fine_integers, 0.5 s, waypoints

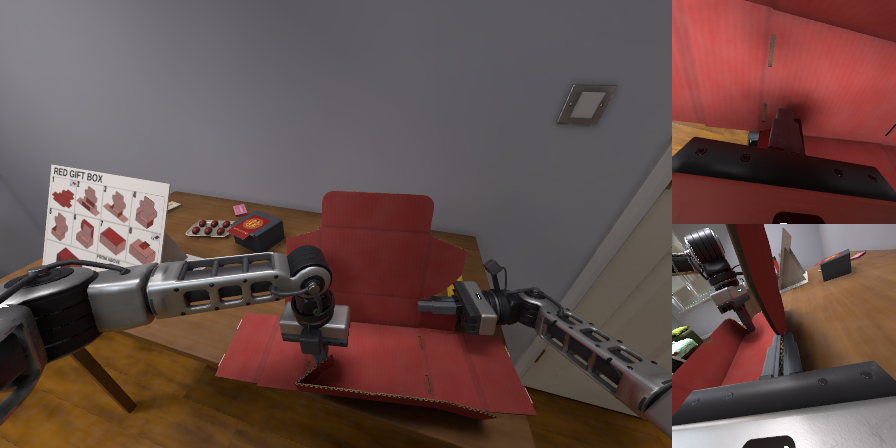R 482 -202 65, 16 98 -10, 97 -18 -18, 3. L 395 13 28, -7 -6 -100, -19 -98 8, 0. Base. Head -2 32. Camera 129 -4 494, 85 -3 -53, -4 -100 0
48222,-20152,6536,-14785,-10453,-11484,256,39473,1322,2817,30565,-2925,-992,0,0,0,0,-389,5624

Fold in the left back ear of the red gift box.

48239,-20027,6318,-14834,-10424,-11519,0,48355,9722,2815,25696,-2512,-702,0,17,22,5,-388,5624
